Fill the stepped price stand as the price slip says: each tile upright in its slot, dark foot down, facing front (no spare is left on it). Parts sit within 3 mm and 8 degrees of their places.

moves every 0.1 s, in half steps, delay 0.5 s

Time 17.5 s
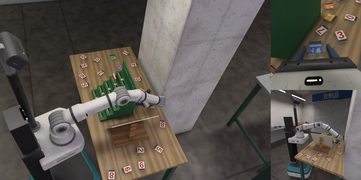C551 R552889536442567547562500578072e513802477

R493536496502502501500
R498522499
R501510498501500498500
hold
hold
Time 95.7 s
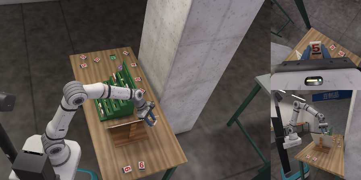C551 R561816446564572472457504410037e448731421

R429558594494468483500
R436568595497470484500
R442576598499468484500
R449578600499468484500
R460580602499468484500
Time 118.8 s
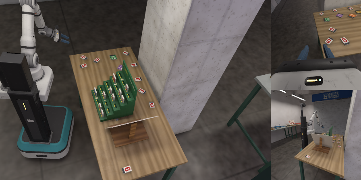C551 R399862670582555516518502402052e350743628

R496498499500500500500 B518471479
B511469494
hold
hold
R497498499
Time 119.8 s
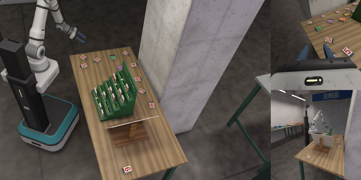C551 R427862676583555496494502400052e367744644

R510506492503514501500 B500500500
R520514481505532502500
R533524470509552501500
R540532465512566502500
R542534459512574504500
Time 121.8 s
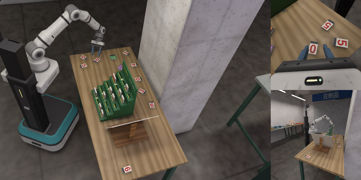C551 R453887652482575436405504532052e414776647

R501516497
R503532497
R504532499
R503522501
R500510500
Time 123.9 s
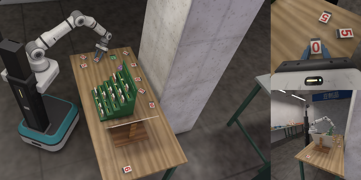C551 R456893651469576444413500549037e421782643

R537436393521512483500
R534436392520512481500
R534436392520512481500
R534434392520512479500
R534434392520512479500
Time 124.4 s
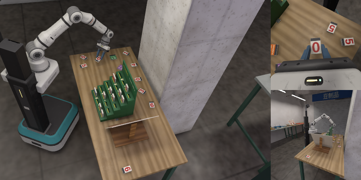C551 R464876632472586458417500556037e417761622

R537436393521512477500
R538438392521512477500
R540440389518512475500
R543442388517514474500
R549448386517516472500
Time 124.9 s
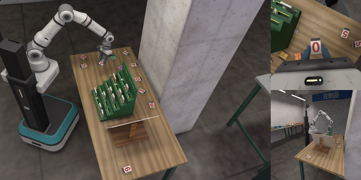C551 R474858603485597479424502565037e407745599

R551452385517516472500
R554456383516514470500
R556460383515516468500
R560468381517516467500
R567474383516516465500
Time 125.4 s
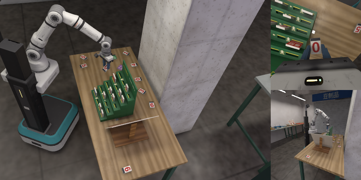C551 R485842572507600499434505575037e399739582

R575486386517518463500
R580500394521518461500
R588518413527516461500
R590532434529514460500
R576536463526512468500
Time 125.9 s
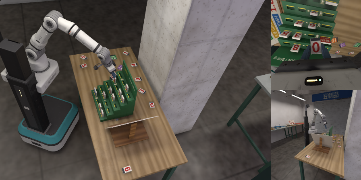C551 R501831540536593512448509585037e400743566

R554530485521508477500
R528518500512504487500
R508508503504500494500
hold
hold
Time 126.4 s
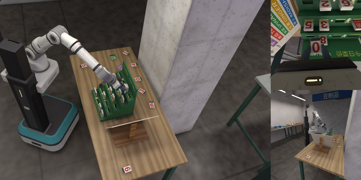C551 R523835516566571523463504593037e411759549

hold
R501500502
R503506501
R504516500499500503500
R502520499
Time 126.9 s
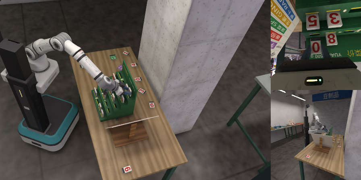C551 R528838515573563526466500594037e413763547

R500516500499498503500
R500512500
R500514500500500500500
R500520500
R502526499
R503524503
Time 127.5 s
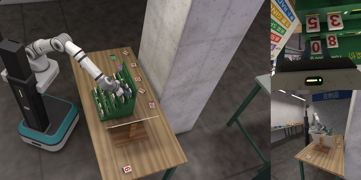C551 R529840515572564526466500594037e415764546

hold
R501504502
hold
hold
R501504502501500502515
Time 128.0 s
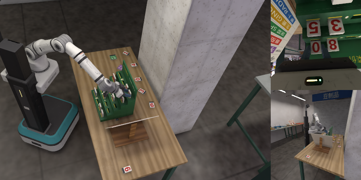C551 R529845515572565527465500594037e416766545

hold
hold
hold
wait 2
R492492497
R477480492
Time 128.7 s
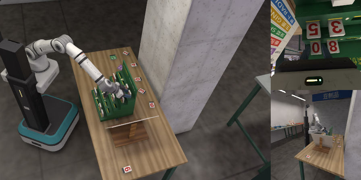C551 R529845515571565527465500594051e416766545

R469458497
R469434515498500501500
R476414542497500503500
R485402571498498505500
R495406590497498508500
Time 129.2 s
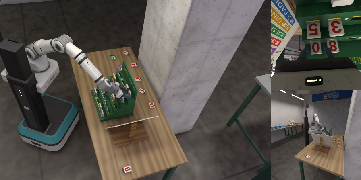C551 R526843514571565527465500594052e414764545

R505418604497498508500
R518438615497498510500
R528462624498498512500
R536490628498496512500
R540512626498496512500
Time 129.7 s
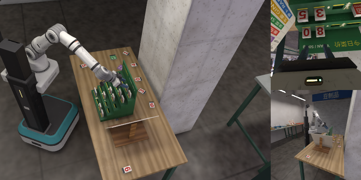C551 R521821528569568525465501594052e404749557

R538532623498498512500
R538548621498498512500
R532560617496498512500
R526572612496500512500
R522580608496500512500
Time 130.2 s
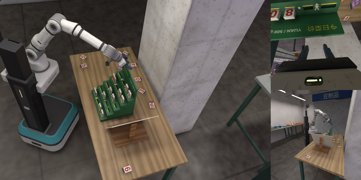C551 R528812558562574525463500593052e404745570

R515588602494500513500
R512594599494500511500
R510594595496500510500
R509598593496500510500
R508602589497502508500
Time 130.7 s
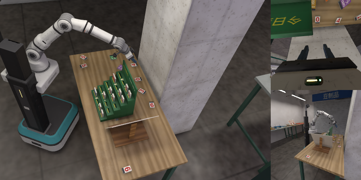C551 R537830592552582523462498593052e417753585

R505604588497502508500
R505602587497502508500
R506604586498502505500
R504604585498502505500
R501590573
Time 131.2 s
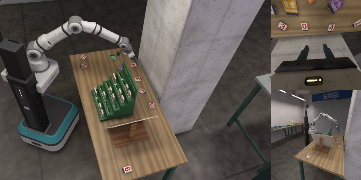C551 R539854616544588518463499593052e427764596

R500568554499500503500
R500542532
R499518513
hold
hold
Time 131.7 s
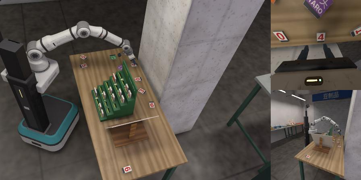C551 R540885641538591515465500594052e438787612

hold
R502516495498504501500
R503532492496506501500
R502534495498504501500
R501522497500502500500
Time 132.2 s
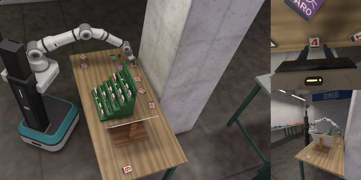C551 R540890645538591515465500594052e439791615

R499508498
R500502500
hold
hold
R500500500500500500460
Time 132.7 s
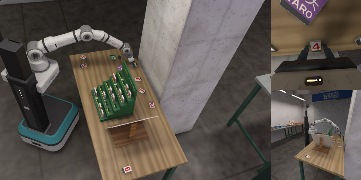C551 R541897644538592512468501595052e440796615

R500500500500500500460
R500500500500500500460
R500500500500500500460
R500500500500500500462
hold
R500496500
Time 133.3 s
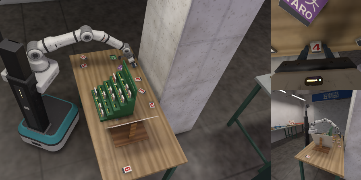C551 R541897644538592512468501595045e440796615

R499478498
R496458495503502501500
R482438481512514508500
R464430465521526515500
R447424448532540520500
R432422437540550525500
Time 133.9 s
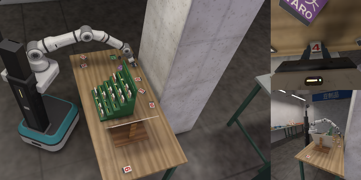C551 R541896644538592512468501595037e440796615

R423422432543554528500
R423422432543554526500
R424424429542552524500
R425424427543552521500
R427426421543554521500
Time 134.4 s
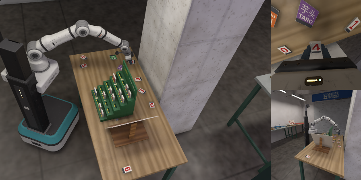C551 R530877633530592524498476597037e433774605

R430426418543556521500
R438428415544556519500
R446430409546554518500
R457432403547554516500
R468432399548556513500
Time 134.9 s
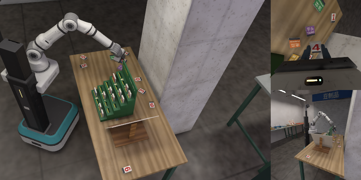C551 R510856614529584545549446569037e416752588

R477438395549556510500
R488446390549556510500
R502462387551558510500
R512478385551560508500
R522504390549560508500
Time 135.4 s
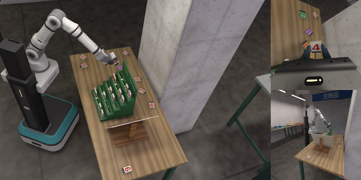C551 R497837588545567559579440507037e399740574

R530530397548560513500
R535560415550560517500
R533580433546556518500
R525580460535544518500
R517566483525532514500
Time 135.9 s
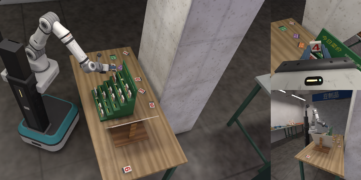C551 R498828558572544553569460440037e394741562

R507538497512516508500
R503514501503504503500
hold
R501500502500500500500
hold
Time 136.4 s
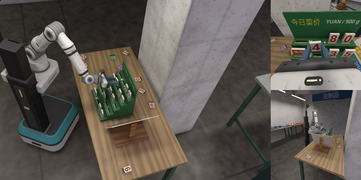C551 R505846542586540533537498407037e404750554

hold
R500508500
R501516497
R501516497499500498500
R502514499
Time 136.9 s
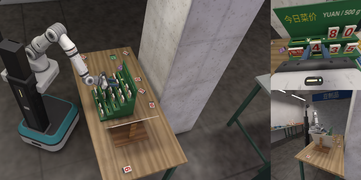C551 R506848542586541532535500406037e405751554

R500514500
R500514500
R500516500
R501514502
hold
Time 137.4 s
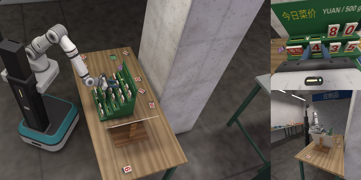C551 R506851542586540532535499406037e407753553

hold
R500500500500500500534
hold
hold
hold
